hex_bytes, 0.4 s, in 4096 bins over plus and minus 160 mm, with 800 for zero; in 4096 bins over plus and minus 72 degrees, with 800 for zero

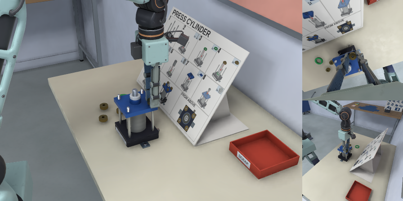R -3 534 859, 0 100 0, 32 0 -95, 26. Base. Camera 1474, -1 54 84, 100 1 0

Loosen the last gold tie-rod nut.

8017FC7FE8007F325AFFF800800800
